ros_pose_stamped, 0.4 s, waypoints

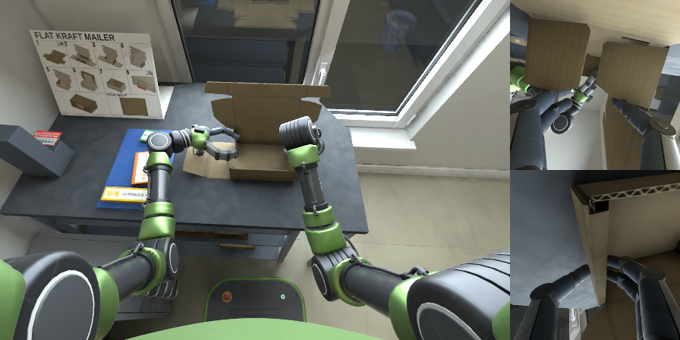R 568 -140 875, 42 16 -89, 4 98 19, 19, tips 0 -14 143, 12 23 146, -12 21 146. L 579 71 906, -11 -98 -17, 99 -9 -11, 57, tips 0 34 144, 12 -42 146, -12 -40 146. Base. Head 0 60. Camera 95 1 1570, 50 0 -87, 0 -100 0
right_pose: {position: {x: 0.5683, y: -0.1397, z: 0.8747}, orientation: {x: 0.038, y: 0.972, z: 0.091, w: 0.211}}
right_gripper: {position: 0.0186}
right_thumb: {thumb_x: 0.0000, thumb_y: -0.0136, thumb_z: 0.1431}
right_index: {index_x: 0.0115, index_y: 0.0229, index_z: 0.1460}
right_middle: {middle_x: -0.0115, middle_y: 0.0213, middle_z: 0.1458}
left_pose: {position: {x: 0.5793, y: 0.0712, z: 0.9060}, orientation: {x: 0.540, y: 0.540, z: -0.506, w: 0.401}}
left_gripper: {position: 0.0575}
left_thumb: {thumb_x: 0.0000, thumb_y: 0.0335, thumb_z: 0.1445}
left_index: {index_x: 0.0115, index_y: -0.0416, index_z: 0.1464}
left_middle: {middle_x: -0.0115, middle_y: -0.0405, middle_z: 0.1463}
base: {forward: 0.0000, left: 0.0000, turn_left: 0.000}
head: {pan: 0.001, tilt: 1.047}

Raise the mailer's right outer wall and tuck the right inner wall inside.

right_pose: {position: {x: 0.5684, y: -0.1437, z: 0.8727}, orientation: {x: 0.067, y: 0.951, z: 0.220, w: 0.209}}
right_gripper: {position: 0.0007}
right_thumb: {thumb_x: 0.0000, thumb_y: 0.0025, thumb_z: 0.1359}
right_index: {index_x: 0.0115, index_y: 0.0037, index_z: 0.1399}
right_middle: {middle_x: -0.0115, middle_y: 0.0047, middle_z: 0.1402}
left_pose: {position: {x: 0.5793, y: 0.0702, z: 0.8961}, orientation: {x: 0.536, y: 0.546, z: -0.509, w: 0.395}}
left_gripper: {position: 0.0650}
left_thumb: {thumb_x: 0.0000, thumb_y: 0.0412, thumb_z: 0.1450}
left_index: {index_x: 0.0115, index_y: -0.0405, index_z: 0.1465}
left_middle: {middle_x: -0.0115, middle_y: -0.0409, middle_z: 0.1463}
head: {pan: -0.002, tilt: 1.047}
